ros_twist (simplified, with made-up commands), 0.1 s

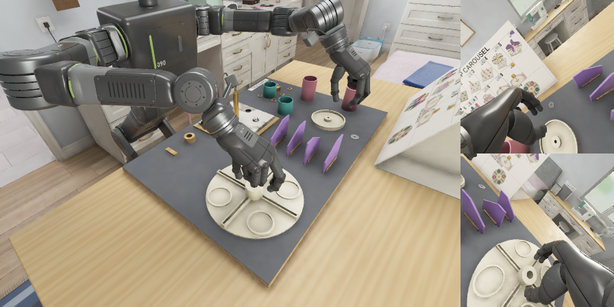R 633 -200 953, 0 0 -100, 96 27 0, 59, tips 15 10 125, 23 83 126, 7 83 126, -10 40 66, -21 39 60. L 671 162 989, 0 1 -100, -100 0 0, 26, tips 15 -26 124, 24 -67 125, 7 -67 125, -10 -40 66, -21 -39 59. Base. Camera 841 -497 1341, -51 55 -66, 76 65 -5

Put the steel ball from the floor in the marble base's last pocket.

right_twist: {linear: {x: 0.000, y: 0.000, z: 0.000}, angular: {x: 0.00, y: 0.00, z: 0.00}}
right_gripper: {position: 0.059}
right_thumb: {thumb_x: 0.000, thumb_y: 0.000, thumb_z: 0.000}
right_index: {index_x: 0.000, index_y: 0.000, index_z: 0.000}
right_middle: {middle_x: 0.000, middle_y: 0.000, middle_z: 0.000}
right_ring: {ring_x: 0.000, ring_y: 0.000, ring_z: 0.000}
right_little: {little_x: 0.000, little_y: 0.000, little_z: 0.000}
left_twist: {linear: {x: 0.000, y: 0.000, z: 0.000}, angular: {x: 0.00, y: 0.00, z: 0.00}}
left_gripper: {position: 0.026}
left_thumb: {thumb_x: 0.000, thumb_y: 0.000, thumb_z: 0.000}
left_index: {index_x: 0.000, index_y: 0.000, index_z: 0.000}
left_middle: {middle_x: 0.000, middle_y: 0.000, middle_z: 0.000}
left_ring: {ring_x: 0.000, ring_y: 0.000, ring_z: 0.000}
left_little: {little_x: 0.000, little_y: 0.000, little_z: 0.000}
cmd_vel: {linear: {x: 0.000, y: 0.000}, angular: {z: 0.00}}
